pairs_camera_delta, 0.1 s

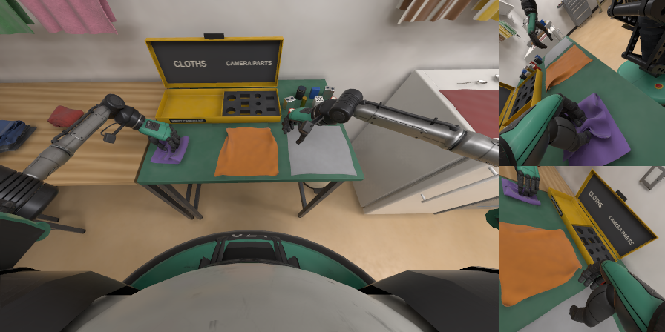R 156 -110 603, 0 50 86, -58 -71 41, 46, tips 15 16 124, 21 77 125, 4 77 125, -13 77 122, -27 80 110. L -324 -69 672, -3 50 87, -100 -2 -2, 14, tips 15 -32 125, 21 -62 126, 4 -62 126, -13 -64 121, -27 -64 109. Base. Head 0 57. Camera 566, 0 -50 -87

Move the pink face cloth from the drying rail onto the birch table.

R: position x=+0 y=+0 z=+0 grip=-1 thumb thumb_x=+0 thumb_y=+0 thumb_z=+0 index index_x=+0 index_y=+0 index_z=+1 middle middle_x=+0 middle_y=-1 middle_z=+0 ring ring_x=+0 ring_y=+0 ring_z=+0 little little_x=+0 little_y=+0 little_z=+0 | L: position x=+3 y=+1 z=+1 rotation rx=+0.0 ry=-0.1 rz=+0.0 grip=-12 thumb thumb_x=+0 thumb_y=-7 thumb_z=-1 index index_x=+0 index_y=+7 index_z=-1 middle middle_x=+0 middle_y=+6 middle_z=-1 ring ring_x=+0 ring_y=+4 ring_z=+0 little little_x=+0 little_y=+5 little_z=+0 | base forward=+0 left=+0 turn_left=+0.0 | head pan=+0.2 tilt=+0.0
